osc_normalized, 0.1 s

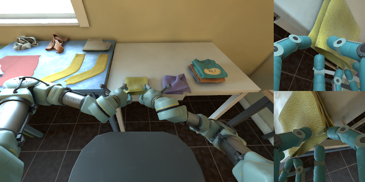R 491 -50 829, 78 25 -57, -55 -17 -82, 28, tips 0 -22 147, 19 11 147, -19 11 147. L 492 61 830, 79 -24 -57, 55 -16 82, 27, tips 0 21 146, 19 -11 146, -19 -11 147. Base. Head 0 49. Camera 103 0 1294, 66 0 -75, 0 -100 0

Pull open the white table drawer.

[-0.025, -0.008, 0.007, 0.000, 0.000, 0.000, 0.61, 0.000, 0.000, 0.000, 0.000, 0.000, 0.000, 0.000, 0.000, 0.000, -0.025, 0.010, 0.006, 0.000, 0.000, 0.000, 0.62, 0.000, 0.000, 0.000, 0.000, 0.000, 0.000, 0.000, 0.000, 0.000, 0.000, 0.000, 0.000, 0.000, 0.000]
